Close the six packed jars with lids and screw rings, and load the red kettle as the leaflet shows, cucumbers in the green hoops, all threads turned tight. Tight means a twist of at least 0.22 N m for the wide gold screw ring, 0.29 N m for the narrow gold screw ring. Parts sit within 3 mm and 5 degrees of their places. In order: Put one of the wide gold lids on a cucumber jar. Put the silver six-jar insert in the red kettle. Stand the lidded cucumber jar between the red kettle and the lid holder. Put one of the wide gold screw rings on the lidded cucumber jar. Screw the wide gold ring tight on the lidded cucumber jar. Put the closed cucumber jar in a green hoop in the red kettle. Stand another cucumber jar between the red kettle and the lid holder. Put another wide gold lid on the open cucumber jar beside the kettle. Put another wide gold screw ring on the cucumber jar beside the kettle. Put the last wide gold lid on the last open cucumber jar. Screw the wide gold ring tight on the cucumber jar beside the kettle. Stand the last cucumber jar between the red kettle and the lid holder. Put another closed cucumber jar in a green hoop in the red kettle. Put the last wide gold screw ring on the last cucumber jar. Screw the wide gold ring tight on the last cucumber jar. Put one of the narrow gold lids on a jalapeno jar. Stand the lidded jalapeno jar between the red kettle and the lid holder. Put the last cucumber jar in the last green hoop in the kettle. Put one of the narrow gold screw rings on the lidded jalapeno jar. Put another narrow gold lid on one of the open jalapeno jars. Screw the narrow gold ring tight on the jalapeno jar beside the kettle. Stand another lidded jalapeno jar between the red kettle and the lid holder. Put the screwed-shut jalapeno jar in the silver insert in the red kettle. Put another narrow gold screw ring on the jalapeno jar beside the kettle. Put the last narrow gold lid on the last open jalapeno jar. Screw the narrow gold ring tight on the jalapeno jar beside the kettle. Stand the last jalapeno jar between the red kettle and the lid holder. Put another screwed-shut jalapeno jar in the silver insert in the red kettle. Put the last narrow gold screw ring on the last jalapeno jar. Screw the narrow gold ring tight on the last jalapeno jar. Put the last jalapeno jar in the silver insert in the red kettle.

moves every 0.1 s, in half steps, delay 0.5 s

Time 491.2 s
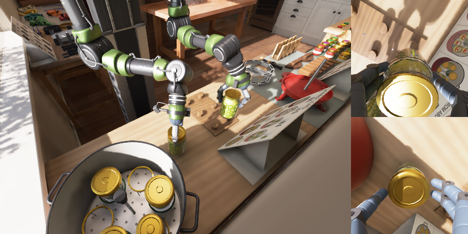C548 R500629346499600501504499600078t500451646i512547646m488546647e424571399 L560622382500600500586500449070t500543645i512457646m488456647e503572466

R498498499500470497500
hold
hold
hold
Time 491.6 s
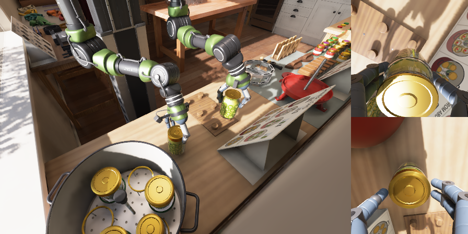C548 R500629346499600501440499580078t500452646i512547646m488546647e415572402 L560622382500600500586500449070t500543645i512457646m488456647e503572466

R498498503t500504500i500495500m500496500
R498496503t500511500i500488500m500488500
Rt500511500i500488500m500488500
R499498502t500502500i500499500m500499500
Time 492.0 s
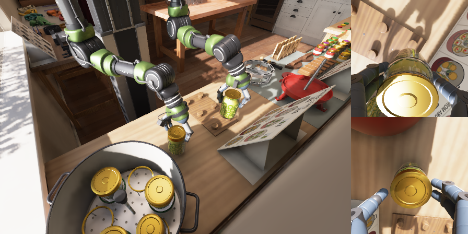C548 R500629345500600500425500567078t500452646i512547646m488546647e414572403 L560622382500600500586500449070t500543645i512457646m488456647e503572466

R496506502500508500500t500510498i500493499m500493499
R495514504500520500500t500522496i500483498m500484498
R492520504500554500500t500530492i500474495m500475495
R491524506500586500500i500475496m500476496
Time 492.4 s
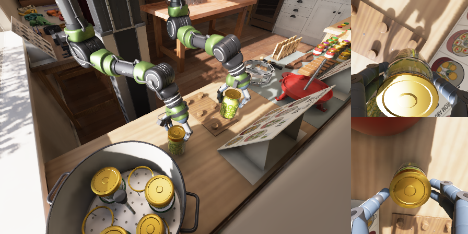C548 R500629346500600500425500567068t500457646i512542647m488541647e413572403 L560622382500600500586500449070t500543645i512457646m488456647e503572466

R491524506500614503500t500531491i500473495m500474495
R492524504500628503500t500532492i500474496
R492522504500634503500
R492522504499636502500
